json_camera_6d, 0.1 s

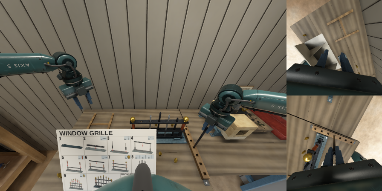R 305 163 462, 0 80 60, 57 49 -66, 9. L -288 42 475, 0 80 60, 62 -47 63, 38. Base. Camera 620, 0 -80 -60
{"right": {"position": [0.305, 0.163, 0.462], "rotation": [0.821, -0.341, 0.458, 0.571, 0.495, -0.655], "gripper": 0.009}, "left": {"position": [-0.288, 0.042, 0.475], "rotation": [-0.782, -0.374, 0.498, 0.623, -0.468, 0.627], "gripper": 0.038}, "base": [0.000, 0.000, 0.000]}

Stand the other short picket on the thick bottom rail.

{"right": {"position": [0.291, 0.124, 0.433], "rotation": [0.821, -0.341, 0.458, 0.571, 0.496, -0.655], "gripper": 0.000}, "left": {"position": [-0.288, 0.042, 0.475], "rotation": [-0.782, -0.374, 0.498, 0.623, -0.468, 0.627], "gripper": 0.038}, "base": [0.000, 0.000, 0.000]}
